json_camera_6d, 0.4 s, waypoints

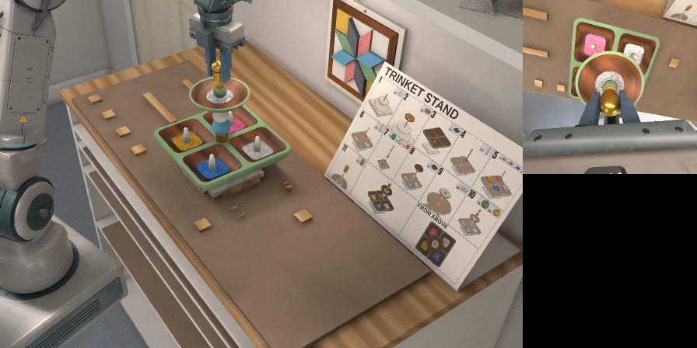R -90 -214 1347, 0 76 65, 78 41 -48, 28. Base. Camera 995, 0 -76 -65
{"arm": {"position": [-0.090, -0.214, 1.347], "rotation": [0.626, -0.507, 0.593, 0.780, 0.407, -0.476], "gripper": 0.028}, "base": [0.000, 0.000, 0.000]}

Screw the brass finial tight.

{"arm": {"position": [-0.090, -0.214, 1.347], "rotation": [0.630, -0.505, 0.590, 0.777, 0.409, -0.479], "gripper": 0.042}, "base": [0.000, 0.000, 0.000]}
